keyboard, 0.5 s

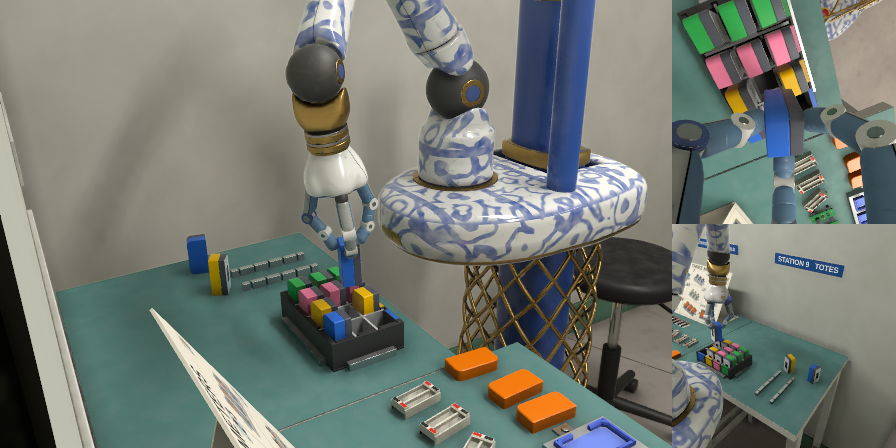R 0 387 864, 13 99 9, 92 -9 -38, 29, tips 0 -23 146, 20 11 146, -19 11 146. Base. Camera 553, -2 38 92, 100 4 0

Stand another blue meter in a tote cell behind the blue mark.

> d39 f20 s15 q16 x15
